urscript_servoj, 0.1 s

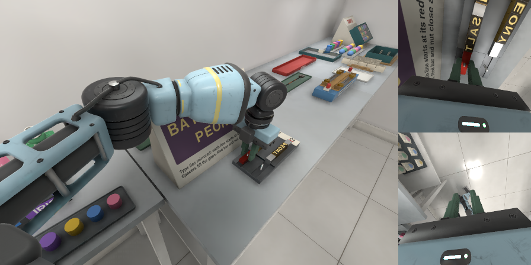R joints 117 82 -59 127 106 -110 78, 361 -383 984, 0 2 -100, -49 -87 -1, 26. L joints 123 4 -96 56 94 -86 24, 623 28 837, -1 1 -100, -46 -89 0, 16. Torso joints 334. Base. Head 21 40. Camera 217 30 1244, 71 27 -65, 36 -93 0
servoj([2.0384, 1.4298, -1.0280, 2.2199, 1.8581, -1.9233, 1.3586]) # right
rq_move(194) # right
servoj([2.1421, 0.0749, -1.6778, 0.9763, 1.6415, -1.5036, 0.4153]) # left
rq_move(217) # left
set_torso([0.334])
set_base([0.000, 0.000, 0.0000])
set_head([0.3667, 0.7048])

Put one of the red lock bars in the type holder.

servoj([2.1299, 0.0735, -1.6798, 0.9726, 1.6341, -1.4946, 0.4136]) # left
rq_move(254) # left
